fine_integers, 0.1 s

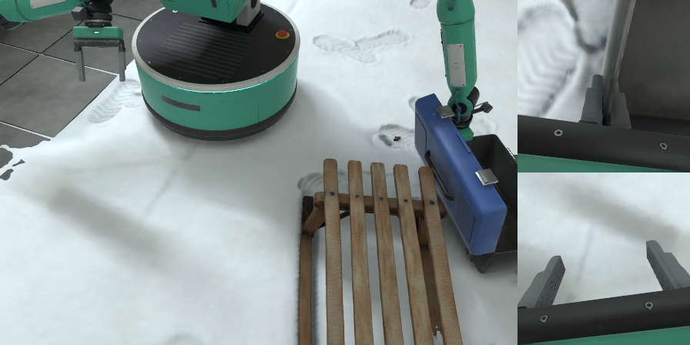R 481 -84 401, 54 22 -81, 42 -91 3, 90. L 61 846 89, -4 17 -98, 87 49 5, 4. Camera 1179 626 1076, -61 -24 -75, -37 93 1
48123,-8393,40119,-28303,-6382,-9153,8996,6080,84578,8853,-15127,-26085,-1893,401

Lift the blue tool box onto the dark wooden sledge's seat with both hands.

48127,-8404,40137,-28304,-6374,-9149,8995,6154,84526,8910,-15262,-26028,-1879,20
